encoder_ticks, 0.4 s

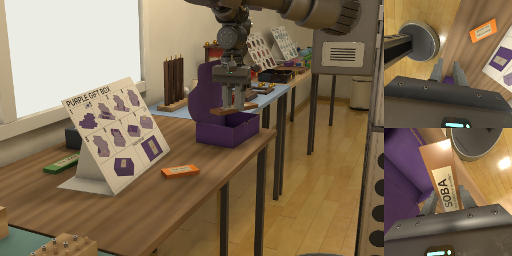R joints 99 -4 -113 109 -65 1 146, 396 2 157, 0 0 -100, -82 57 0, 52. L joints 105 31 -112 140 -71 -2 105, 366 212 212, 0 0 -100, 100 -1 0, 25. Torso joints 769. Base. Camera 62 1621 546, 28 -92 -27, -96 -29 0
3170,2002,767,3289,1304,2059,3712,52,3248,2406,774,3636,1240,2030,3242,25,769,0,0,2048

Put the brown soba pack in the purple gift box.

3170,2001,768,3284,1303,2062,3714,46,3245,2410,772,3633,1240,2028,3236,25,769,-47,4,1932
